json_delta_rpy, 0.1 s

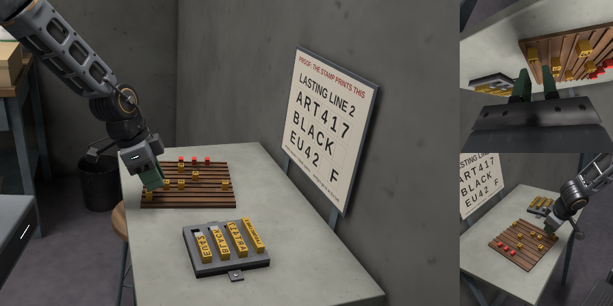R 432 199 923, 39 3 -92, -6 100 0, 23. Camera 512 -533 1369, 9 89 -45, 99 -6 8

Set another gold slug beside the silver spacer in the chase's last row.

{"arm": {"position": {"x": -0.8, "y": -0.4, "z": -7.1}}}
